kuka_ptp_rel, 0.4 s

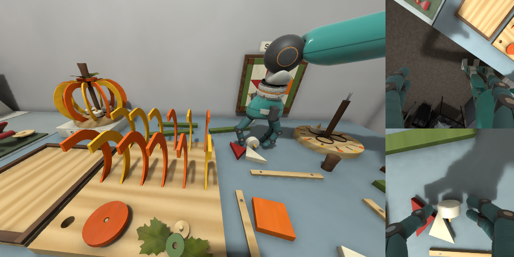R joints 48 78 -51 113 72 -76 159, 412 -354 7, 9 -4 -100, -39 -92 0, 54, tips 0 -36 145, 12 35 147, -12 35 146. L joints 107 110 -70 124 -61 101 -49, 299 371 316, 0 0 -100, 0 -100 0, 126, tips 0 75 145, 12 -74 147, -12 -74 147. Torso joints 475. Base. Head -25 29. Camera 190 -39 235, 79 -37 -48, -43 -90 0

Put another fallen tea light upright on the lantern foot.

R: PTP_REL {A1 0.02, A2 -0.07, A3 -0.02, A4 -0.12, A5 -0.02, A6 0.00, A7 -0.06}
R: GRIP(44.7)
R: SET_thumb({thumb_x 0.0, thumb_y 4.7, thumb_z 0.0})
R: SET_index({index_x 0.0, index_y -5.0, index_z 0.0})
R: SET_middle({middle_x 0.0, middle_y -5.3, middle_z 0.0})
